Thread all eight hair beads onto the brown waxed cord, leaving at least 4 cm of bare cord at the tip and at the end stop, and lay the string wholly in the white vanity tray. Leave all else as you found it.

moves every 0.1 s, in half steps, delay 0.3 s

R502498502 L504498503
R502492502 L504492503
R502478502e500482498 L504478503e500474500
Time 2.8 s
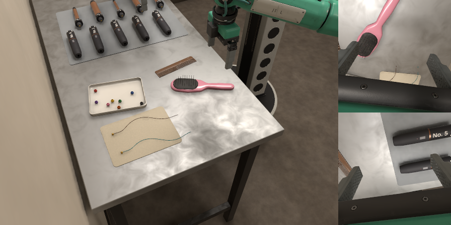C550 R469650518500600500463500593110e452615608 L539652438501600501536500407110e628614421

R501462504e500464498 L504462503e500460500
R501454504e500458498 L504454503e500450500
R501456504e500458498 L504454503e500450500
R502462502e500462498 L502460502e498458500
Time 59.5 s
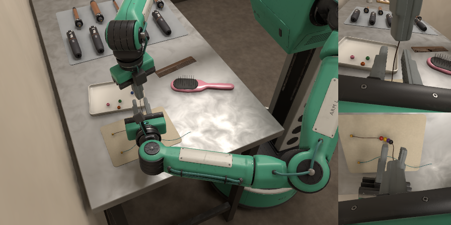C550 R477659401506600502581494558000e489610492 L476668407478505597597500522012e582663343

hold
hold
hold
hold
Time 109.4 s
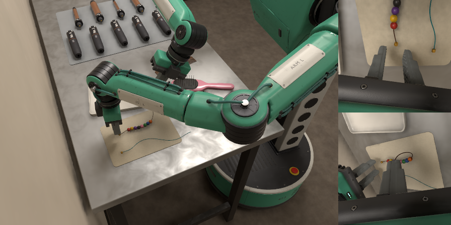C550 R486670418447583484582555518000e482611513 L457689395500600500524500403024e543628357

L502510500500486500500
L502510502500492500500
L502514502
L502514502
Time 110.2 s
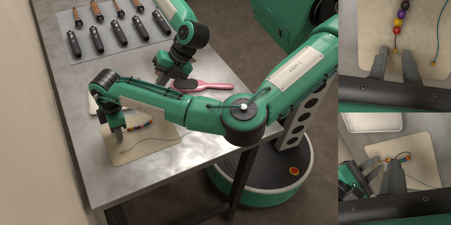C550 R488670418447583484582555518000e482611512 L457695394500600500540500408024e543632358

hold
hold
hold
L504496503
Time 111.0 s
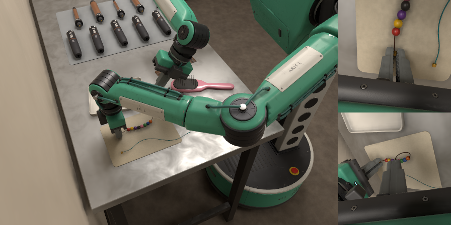C550 R488670418447583484582555518000e482611512 L458696394500600500540499408006e543632358

L501438504501526504500
L501430504501530506500
L501426504503532507500
L501426506503532507500
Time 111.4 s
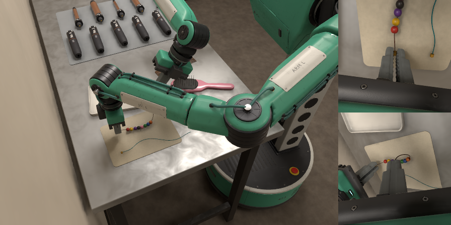C550 R488670418447583484582555518000e482611512 L458689394497600501529502404006e544629355

R500494502 L496430510501532506500
R493488503 L492432513501532506500
R483486507 L484434522503534507500e484470513
R474488510 L477442529503532507500e476468522
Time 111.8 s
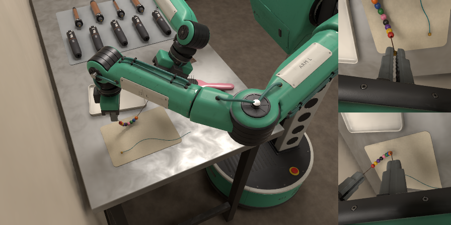C550 R488670418447583484582555518000e482611512 L458673395493600504505504400006e546622352

R464492510 L467452539503532507500
R458496511 L460466546501532506500
R456498511 L455478549501532508500
R457500513 L453488551503532509500
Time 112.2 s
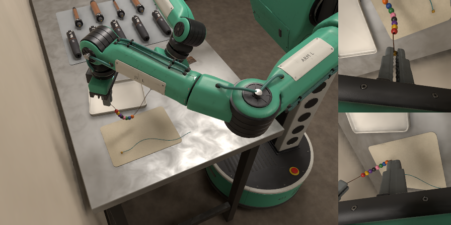C550 R483667419447583484582555518000e481609515 L453658400489599509477506403006e542615356

R460502512 L455494551503532509500
R458502509 L455498551501532508500
R456504511 L453502551501532508500
R458504511 L453502551503532509500
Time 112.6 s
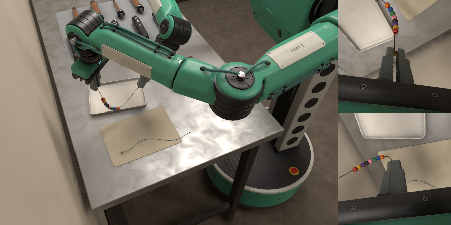C550 R474667421447584484582555518000e480609519 L444654409487598513455506411006e536614364

R464504510 L460504544503526507500
R472502508 L470504536501522506500
R481500505 L480502523499516504500
R489500502 L489500514500510502500
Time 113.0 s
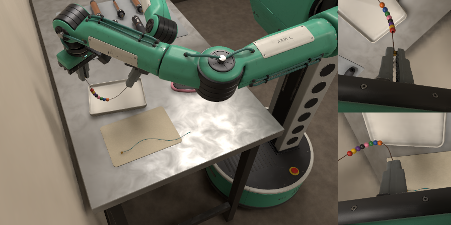C550 R464669423447584484582555518000e480610523 L433655420486597518434505425006e528613377

hold
L502498502500500502500
hold
hold
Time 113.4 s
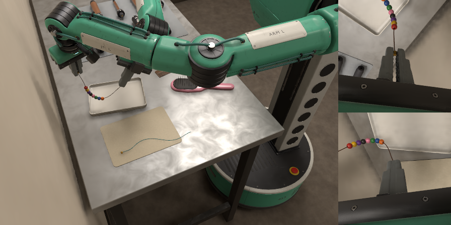C550 R459669424447584484582555518000e479610524 L427656426486597521425504434006e524613387

hold
hold
L504498499
R502498498
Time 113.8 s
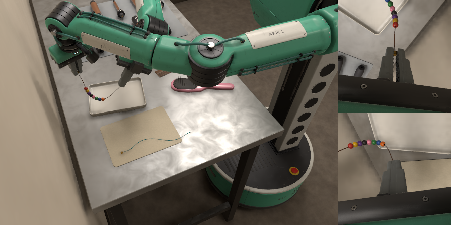C550 R459669424447583484582555518000e479611525 L427656426485597521425503434006e524613387

L504498499
hold
hold
hold
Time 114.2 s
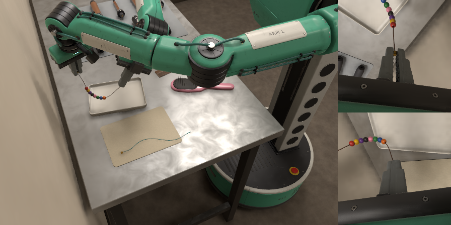C550 R459669424447583484582555518000e479611524 L427656426485597521425503434006e524613387

hold
hold
hold
hold
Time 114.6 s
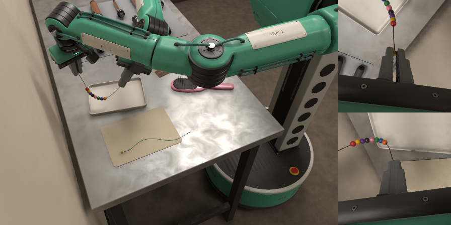C550 R459669424447583484582555518000e479611524 L427656426485597521425503434006e524613386

hold
hold
hold
hold
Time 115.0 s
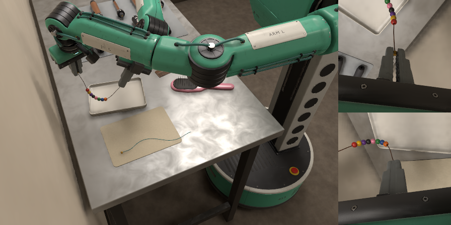C550 R459669424447583484582555518000e479611524 L427656426485597521425503434006e524613386

hold
hold
hold
hold
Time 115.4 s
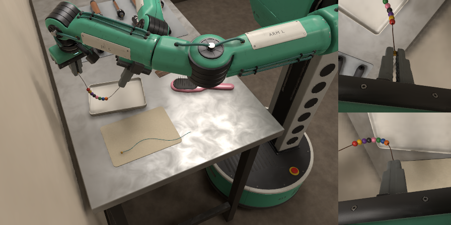C550 R459669424447583484582555518000e479611524 L427656426485597521425503434006e524613386

hold
hold
hold
hold
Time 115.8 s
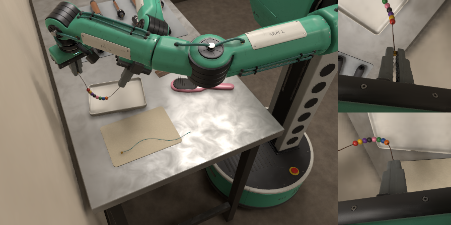C550 R459669424447583484582555518000e479611524 L427656426485597521425503434006e524613386

hold
hold
hold
hold
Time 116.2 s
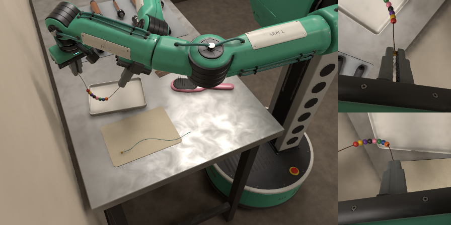C550 R459669424447583484582555518000e479611524 L427656426485597521425503434006e524613386

hold
hold
hold
hold
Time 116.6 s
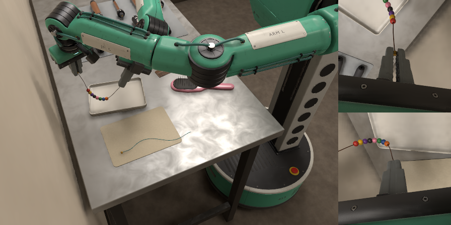C550 R459669424447583484582555518000e479611524 L427656426485597521425503434006e524613386

hold
hold
hold
hold
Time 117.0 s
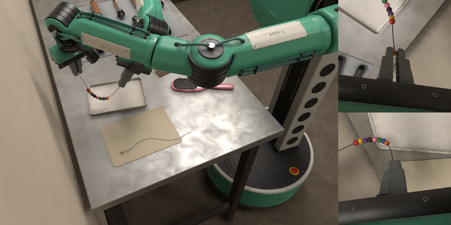C550 R459669424447583484582555518000e479611524 L427656426485597521425503434006e524613386

hold
hold
hold
hold
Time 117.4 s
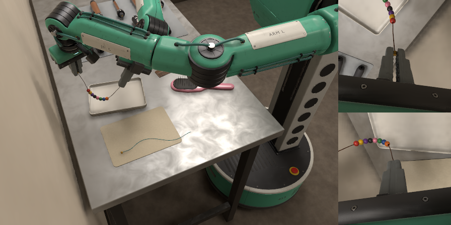C550 R459669424447583484582555518000e479611524 L427656426485597521425503434006e524613386

hold
hold
hold
hold
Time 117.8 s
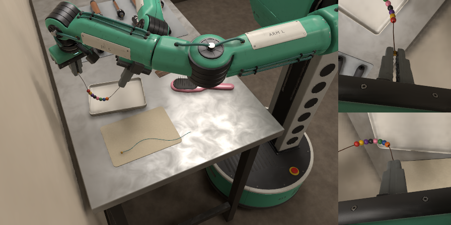C550 R459669424447583484582555518000e479611524 L427656426485597521425503434006e524613386

hold
hold
hold
hold
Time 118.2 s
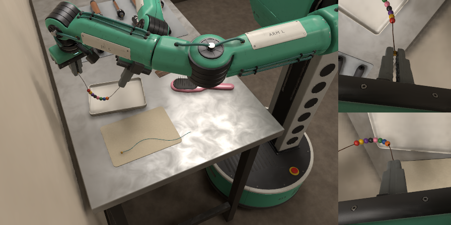C550 R459669424447583484582555518000e479611524 L427656426485597521425503434006e524613386

hold
L504500501
R502496500 L504516501
R502498500 L504536501e497514508
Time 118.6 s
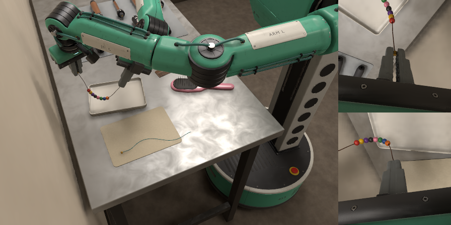C550 R459669424447583484582555518000e479611524 L427656426485597521425503434006e524613386

R503512505 L502558500
R504526513 L504568501
R506530525 L505558505
R508526536 L506540513
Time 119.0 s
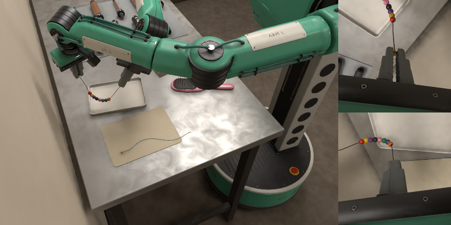C550 R459669424447583484582555518000e479610524 L427660426485597521425503434006e525615386

R513528545 L508530526
R512534549 L510526536
R511542546 L511528544
R509546542 L512534549
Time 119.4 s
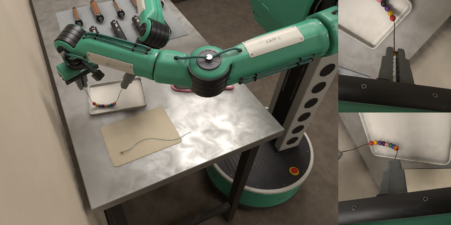C550 R460675428447583484582555518000e479614529 L427673427485597521425503434006e525622387

R509548534 L513540545
R508546526 L512544540e496518526
R506536513 L511546532
R503520507 L508542524
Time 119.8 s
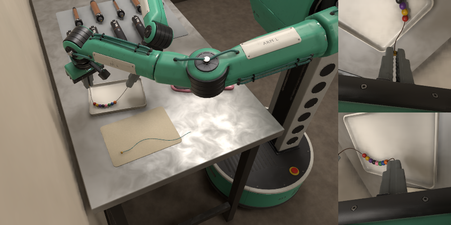C550 R462685438447583484582555518000e479618537 L429680436485597521425503434006e525626390

R504510503 L506538513
L505528505
L504514503
hold
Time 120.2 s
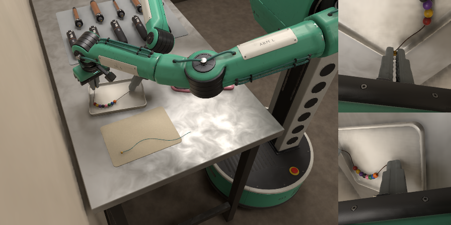C550 R463693442447583484582555518000e480623540 L431690443485597521425503434006e524631394

hold
hold
hold
R502498500500500500510 L504496499500500500510
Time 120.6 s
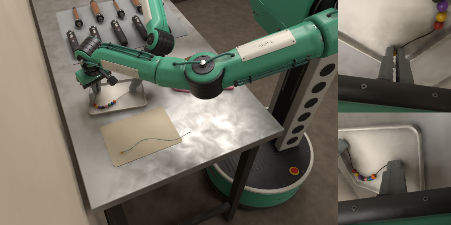C550 R463693442447583484582555518000e480623540 L431695444485597521425503434006e525633395

R502498500500500500509
hold
hold
hold
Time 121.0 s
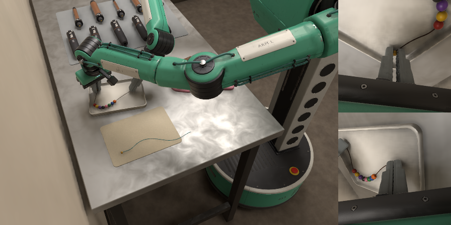C550 R463693442447583484582555518009e480623540 L431694444485597521425503434015e525633395

hold
R502496498 L502494498
R502486498 L502482498
R502474500 L505466495
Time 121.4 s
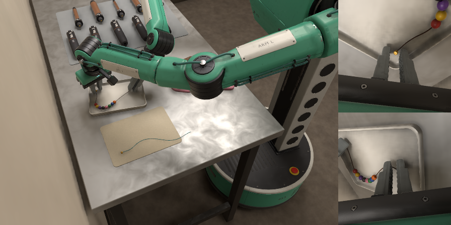C550 R463693442447584484582555518008e480623540 L431694444485597521425503434016e525633395

R502460500 L507448485
R503450496 L509434471
R503440494 L513428456
R505436493e497462495 L515432444e512470453
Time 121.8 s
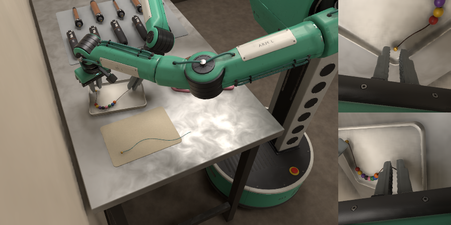C550 R463691442447583484582555518008e479622540 L431691444485597521425503434016e525631394

R503432492 L517436434e512470451
R504438490 L518442430e516472452
R504442490 L518446428
R504452488 L518450428
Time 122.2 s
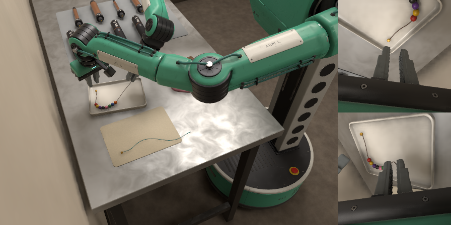C550 R463678441447583484582555518008e479615541 L433676435485597521425503434016e527625384

R505464493 L517458434
R503476494 L515468444
R502488498 L513474460
L509482473
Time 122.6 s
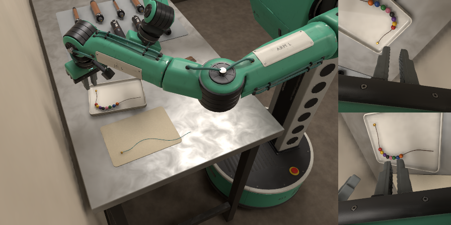C550 R463666439447584484582555518008e479608539 L437665419485597521425503434016e531620372

L504492487
hold
hold
L504498503
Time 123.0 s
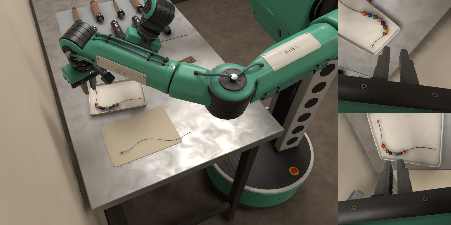C550 R464663439447584484582555518008e479606539 L439659409485597521425503434016e535618366

hold
hold
hold
L502498500
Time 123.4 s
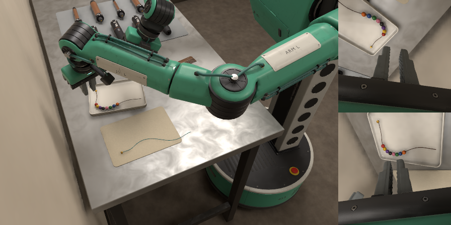C550 R464663439447584484582555518008e479606539 L439659409485597521425503434016e535618366

hold
hold
hold
hold
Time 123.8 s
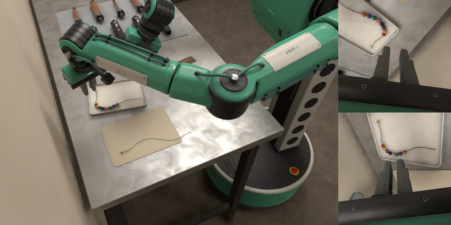C550 R464663439447584484582555518008e479606539 L439659409485597521425503434016e535618366

hold
hold
hold
hold
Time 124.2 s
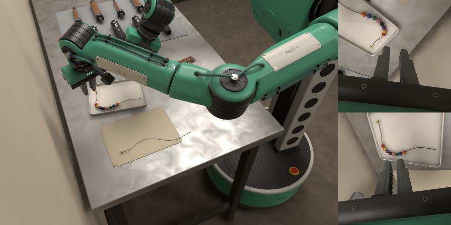C550 R464663439447584484582555518008e479606539 L439659409485597521425503434016e535618366

done
